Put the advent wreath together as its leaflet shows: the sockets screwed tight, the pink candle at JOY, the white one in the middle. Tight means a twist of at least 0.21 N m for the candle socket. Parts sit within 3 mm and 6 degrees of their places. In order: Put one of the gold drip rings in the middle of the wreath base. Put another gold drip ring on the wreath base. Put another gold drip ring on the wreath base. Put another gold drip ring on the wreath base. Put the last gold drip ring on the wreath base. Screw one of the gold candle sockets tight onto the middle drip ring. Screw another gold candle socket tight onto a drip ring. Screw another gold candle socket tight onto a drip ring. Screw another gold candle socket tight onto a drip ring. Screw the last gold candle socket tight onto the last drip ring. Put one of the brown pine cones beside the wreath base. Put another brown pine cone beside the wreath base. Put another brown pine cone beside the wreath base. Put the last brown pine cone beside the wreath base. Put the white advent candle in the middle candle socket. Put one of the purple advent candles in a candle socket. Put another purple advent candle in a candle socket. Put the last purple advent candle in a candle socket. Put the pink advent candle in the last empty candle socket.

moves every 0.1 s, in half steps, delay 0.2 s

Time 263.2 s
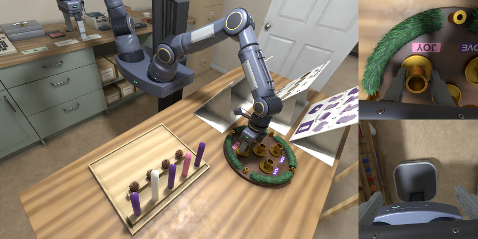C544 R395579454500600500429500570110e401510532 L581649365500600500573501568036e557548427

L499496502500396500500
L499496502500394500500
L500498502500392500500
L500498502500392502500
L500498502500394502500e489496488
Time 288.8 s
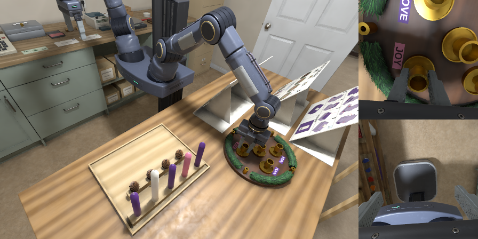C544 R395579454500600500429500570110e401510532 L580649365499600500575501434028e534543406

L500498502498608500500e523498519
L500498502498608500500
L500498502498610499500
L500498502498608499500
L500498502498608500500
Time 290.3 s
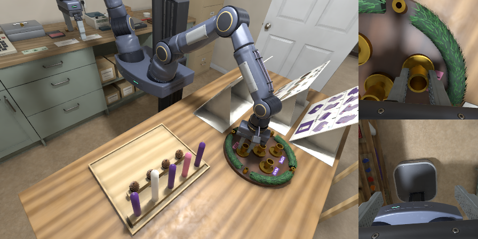C544 R395579454500600500429500570110e401510532 L580650365500600500417500555028e548544419

L501496504498610499500
L500496502498604499500
L500496502498588499500
L500496502498566499500
L500496502498538499500
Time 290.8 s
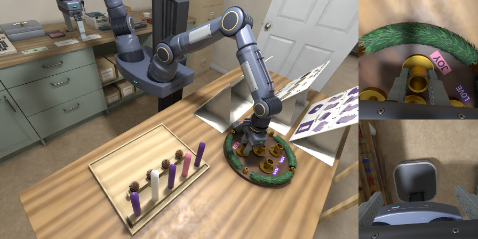C544 R395579454500600500429500570110e401510532 L580650365499600500499500600028e554546423

hold
hold
L499496504500516500500
L499496504500526500500
L499496504500522500500
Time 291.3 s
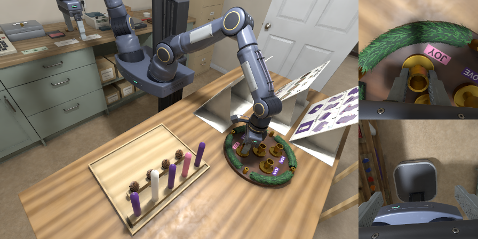C544 R395579454500600500429500570110e401510532 L581650365500600500529500596028e555546424

hold
hold
L500496502498516500500
L500496502498526500500
L499496502500520500500
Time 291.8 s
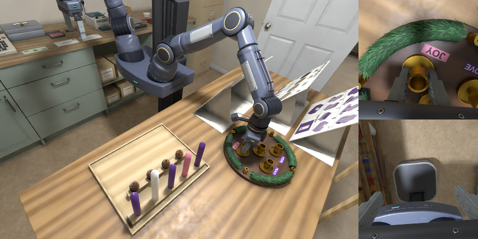C544 R395579454500600500429500570110e401510532 L580650365500600500540500592028e555546425

hold
hold
L499496504498514500500
L499496504498526500500
L499496504500522500500
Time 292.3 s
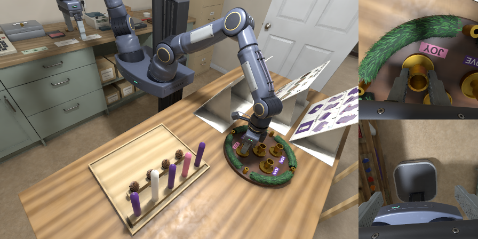C544 R395579454500600500429500570110e401510532 L581650365500600500551500586028e556547425

hold
hold
hold
L499496504500502500511
hold
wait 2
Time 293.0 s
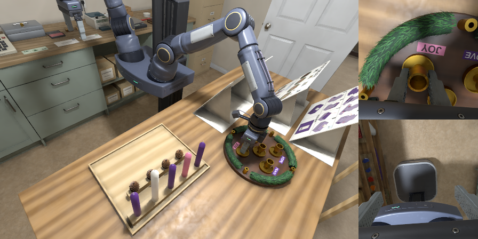C544 R395579454500600500429500570110e401510532 L581649365500600500561500579028e556547426

hold
hold
hold
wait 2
L499480502500500500506
L497458503500496500500
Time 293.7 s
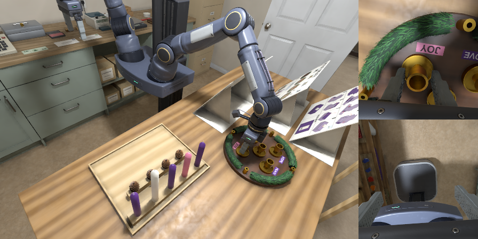C544 R395579454500600500429500570110e401510532 L581649365500600500562500579039e556547426

L486430503501472504500e483468514
L469418507504448507500
L439434512504436509500
L409462515505436511500
L395484516503438512500
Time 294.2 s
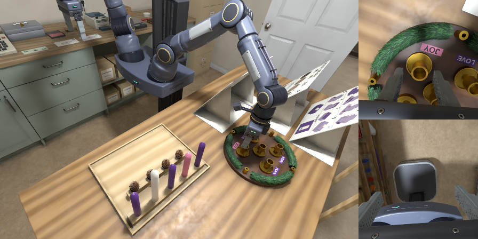C544 R395579454500600500429500570110e401510532 L577637366497600501545500589045e552540428

L393496515500442510500
L393498515500444510500
L392498513500444510500
L392498504498442511500
L395498491496442511500
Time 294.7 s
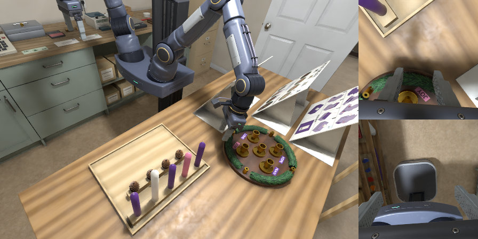C544 R395579454500600500429500570110e401510532 L551632369488599498491501600045e540528431

L399498472496440509500
L406498456494440510500
L413498444494442510500
L422500438494444508500
L446514453493454506500
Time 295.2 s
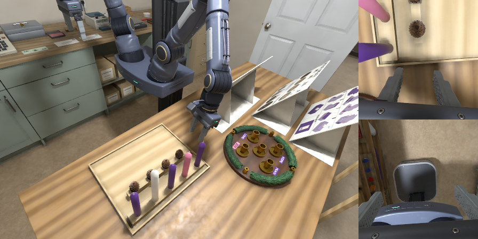C544 R395579454500600500429500570110e401510532 L524632363483598487441501580045e531523430

L469526474493464506500
L488522493497478503500e505512485
Le505506495
hold
hold
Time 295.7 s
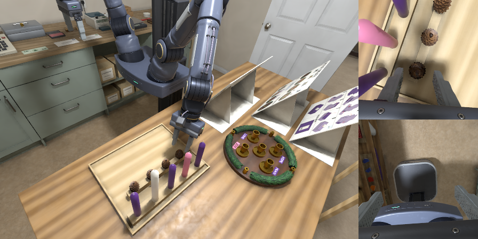C544 R395579454500600500429500570110e401510532 L511636353486596476415500553045e529526423

hold
L500526500
L500554500
L500562500
L500550502
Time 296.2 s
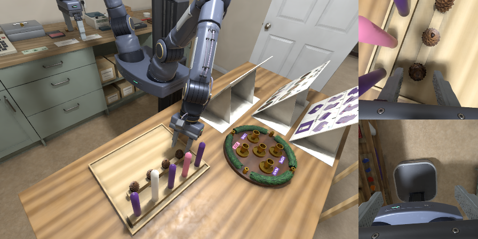C544 R395579454500600500429500570110e401510532 L511638352486596476415500552045e529527421

L501526504
L501506504
L501498504
hold
L500498502500500502460
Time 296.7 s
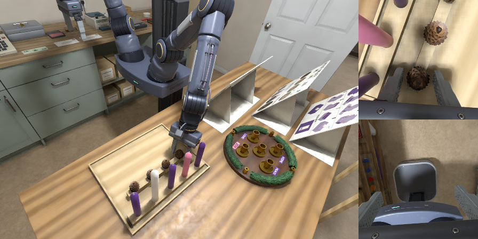C544 R395579454500600500429500570110e401510532 L511649352486596476415500552045e531533415

L500498502500500502460
L501498504500500500460
hold
L499496502
L499496502500500500466
hold
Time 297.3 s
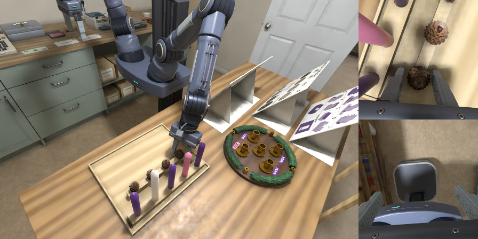C544 R395579454500600500429500570110e401510532 L511650352485596477415500552034e531533415

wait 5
L501486504
L501474504
L500462502
L500450502
L500426502
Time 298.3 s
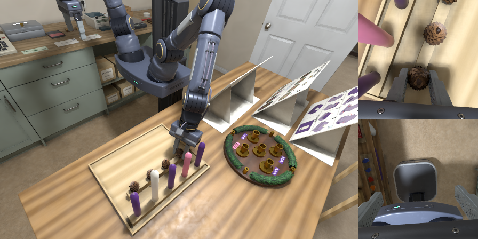C544 R395579454500600500429500570110e401510532 L511647352485596477415500552030e531531417

L501404504
L509394504500498500500
L521394501500494500500
L547414499500486500500
L574434499500478500500
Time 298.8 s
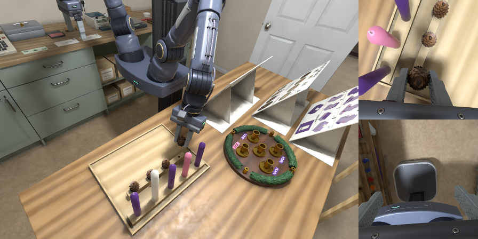C544 R395579454500600500429500570110e401510532 L512627352486596476414500552030e527522428

L597464500500472500500
L609486501500468500500
L614500504500466500500
L610502507500468500500
L606504516500468500500
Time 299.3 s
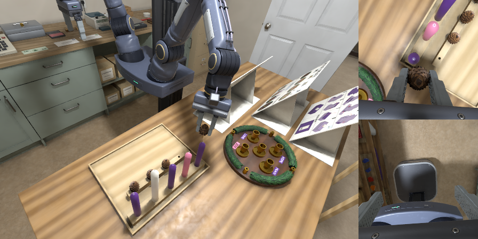C544 R395579454500600500429500570110e401510532 L532612352491596474406500533030e525518434

L605504527500468498500
L605504537498466499500e518506506
L603504544498466500500
L600504549500468500500
L599504553500468500500
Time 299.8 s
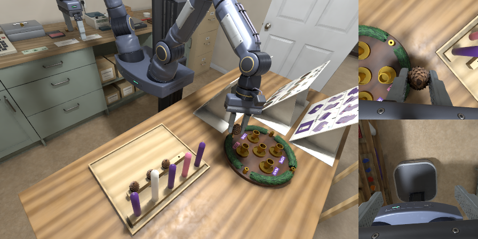C544 R395579454500600500429500570110e401510532 L561614357499596472400500503030e529520434

L597504555500468498500
L595504556500468498500
L595504556500468500500
L595502554500468500500
L597504555500468500500
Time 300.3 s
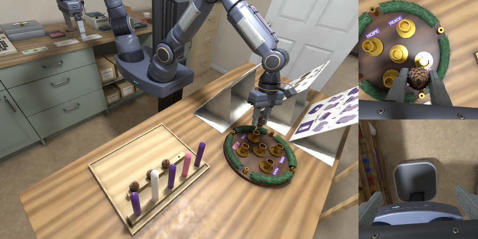C544 R395579454500600500429500570110e401510532 L587616370507596473404500473030e534522435

L595508556500468500500e540524503
L593520554500468500500e546530502
L585536548500472498500e547536499
L564562536500478498500
L544582529500484500500
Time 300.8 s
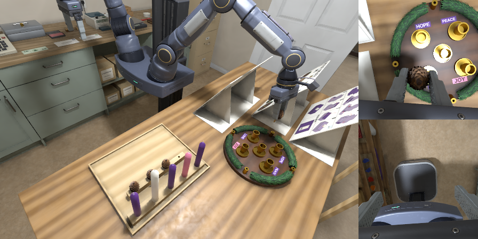C544 R395579454500600500429500570110e401510532 L610617383513596476414499449030e543528435

L522576515500492500500
L507556504
L498530500
hold
L499498502
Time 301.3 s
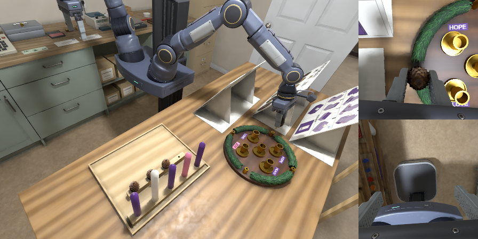C544 R395579454500600500429500570110e401510532 L623636390517596479423499436030e553538433

hold
hold
L499506502
L497514503
L497518503
L498516500
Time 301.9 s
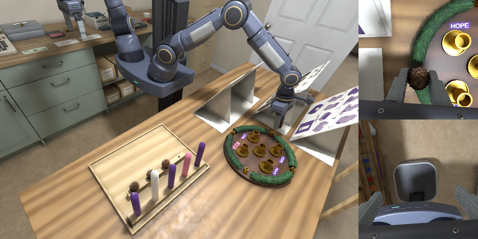C544 R395579454500600500429500570110e401510532 L623638390517596479423499436030e554539433

L499508502
L499502502
hold
hold
L500512502
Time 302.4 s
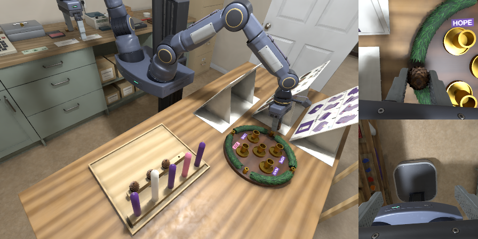C544 R395579454500600500429500570110e401510532 L623642390517596479423499436030e555540432

L500526502
L500526502
L499516502500500498500
hold
hold
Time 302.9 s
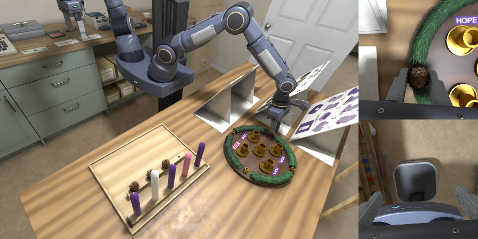C544 R395579454500600500429500570110e401510532 L623646391517596479423499436030e557543432

hold
L500500500500500500515
hold
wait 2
L499500502
hold
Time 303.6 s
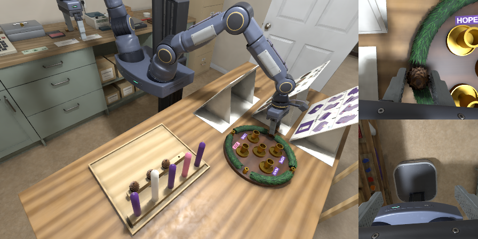C544 R395579454500600500429500570110e401510532 L623647390517596479423500436043e557543432

hold
hold
hold
L500488502
L500478502
L500466502
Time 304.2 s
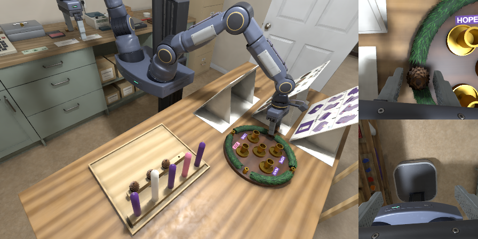C544 R395579454500600500429500570110e401510532 L623647390518596478423500436045e557543432

L498456500500498500500
L490434492500488498500
L480418478497478497500
L459434454495474495500
L442468435495474495500
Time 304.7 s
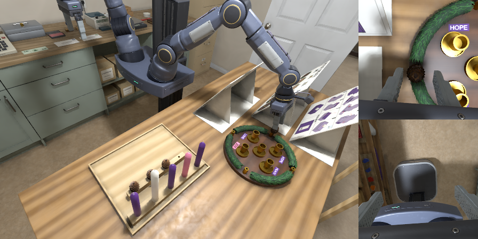C544 R395579454500600500429500570110e401510532 L622634389520596479427500432045e552538432

L429490426497476497500
L423498432497476497500
L414502446497476495500
L406500458497476495500
L400500474497476497500
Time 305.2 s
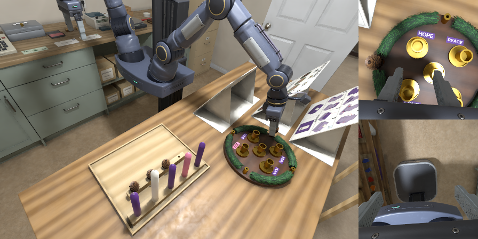C544 R395579454500600500429500570110e401510532 L605628372528594481444500417045e538530425

L396502487497476497500
L396504495497476495500e449476504
L395502498497476495500
L392502496497476497500
L393502498497476497500
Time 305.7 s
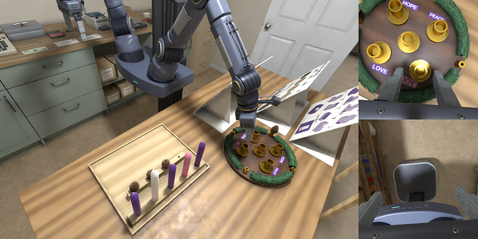C544 R395579454500600500429500570110e401510532 L578629366537592486463500407045e523524422

L393502498499476496500
L395502498499476496500
L395502498499476496500
L393502498499476494500
L397502497499478494500
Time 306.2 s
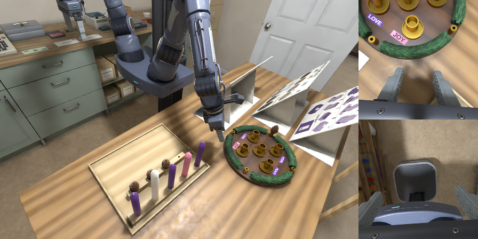C544 R395579454500600500429500570110e401510532 L549630365543590493484500401045e512520422

L394504494499476496500
L401502482501476496500
L403502469501476496500
L411504453501476496500
L418504439501476496500e448550442
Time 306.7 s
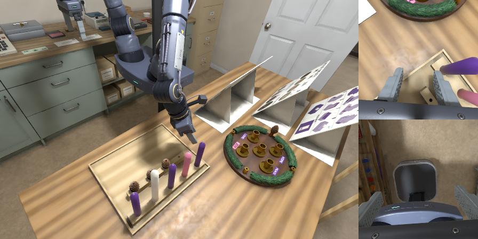C544 R395579454500600500429500570110e401510532 L522631361548588503506500400045e500523416

L426502431501476496500e451560440
L435506433501478496500e454566443
L454520451499482496500
L473530473499486496500
L492520492500492498500
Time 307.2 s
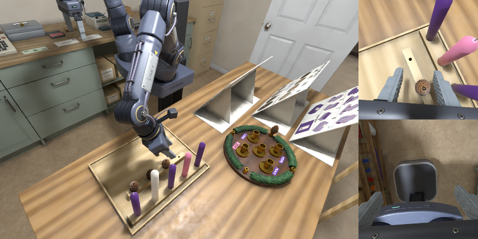C544 R395579454500600500429500570110e401510532 L502633344550585514527501404045e486536401

hold
hold
hold
hold
L502526501
L502552500
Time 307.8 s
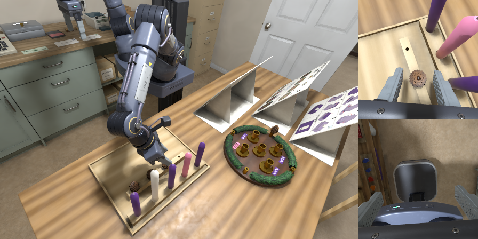C544 R395579454500600500429500570110e401510532 L500636342550585517532500405045e483543396

L502560500
L500548502
L501528504
hold
L500498502
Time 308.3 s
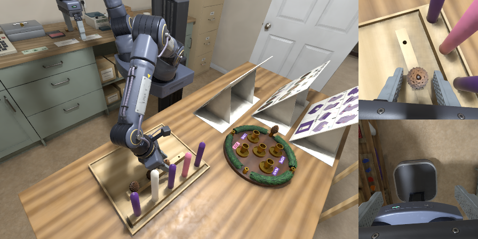C544 R395579454500600500429500570110e401510532 L500648342550585517532500405045e481550393

hold
L500498502500500500460
L500498502500500500460
L501498504500500500460
hold
L499498502500500500468
hold
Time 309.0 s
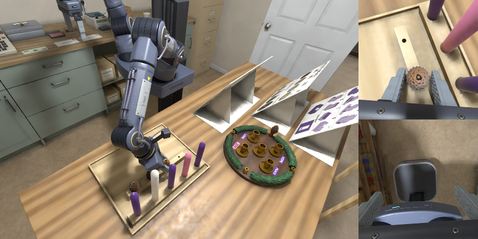C544 R395579454500600500429500570110e401510532 L500649342550585517532500405032e481550392

hold
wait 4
L501486504
L501474504
L500460502
L503450503
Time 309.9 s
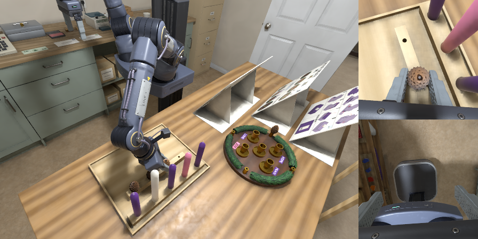C544 R395579454500600500429500570110e401510532 L500648342550585517532500405031e481550393

L512428509500504500500
L527414520500508498500
L555430541500510498500e542432548
L579462556500510500500
L590486561500510500500
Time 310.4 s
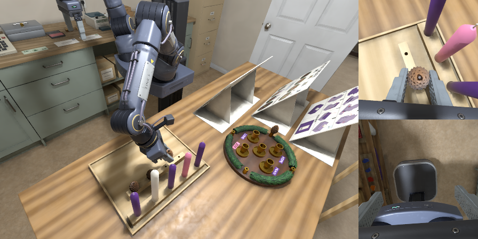C544 R395579454500600500429500570110e401510532 L503633343551585515529500404031e484539399

L595492564500510500500
L595496564500508500500
L598496559500508500500
L603496548500510500500
L608494532500510500500
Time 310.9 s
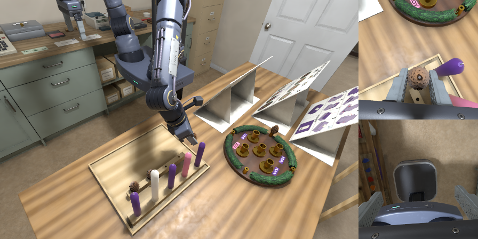C544 R395579454500600500429500570110e401510532 L526628359552585510520500402031e497526411

L609496512500508500500
L611496493500508500500
L612494478500510498500
L610494470500510498500
L608496469498510500500
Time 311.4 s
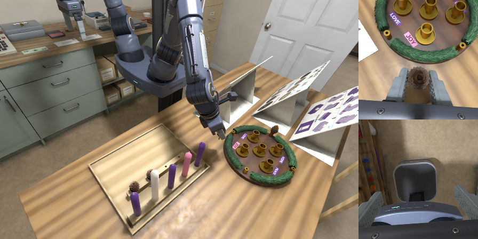C544 R395579454500600500429500570110e401510532 L554628365552585506512500401031e507524415

L608496469498510500500e546532477
L607494467498510499500e550538478
L605494467500508498500
L605494467500508500500
L605496467498510500500
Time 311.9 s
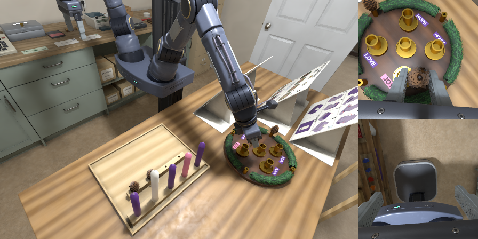C544 R395579454500600500429500570110e401510532 L584627356553585502503500400031e518532409

L607496467498510500500
L607498467498510499500
L599514469498510499500
L586534472498510500500
L556548483500510500500
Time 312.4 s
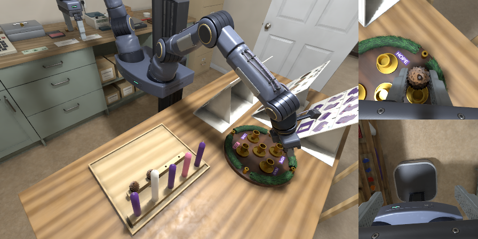C544 R395579454500600500429500570110e401510532 L613626347553585498495500400031e534548403

L523550493
L502532500498504499500
hold
L499498502500500500500
hold
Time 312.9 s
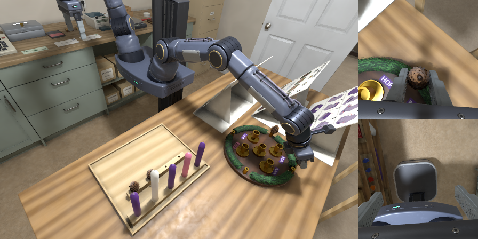C544 R395579454500600500429500570110e401510532 L626637342553585494488500401031e543563401

hold
hold
hold
L500504502
L501512504
L501518504
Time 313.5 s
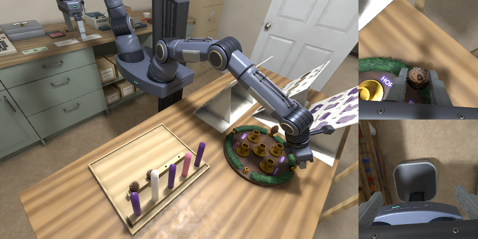C544 R395579454500600500429500570110e401510532 L626637343553585494488500401031e543563401

L501516504
L501510504
hold
L499498502
hold
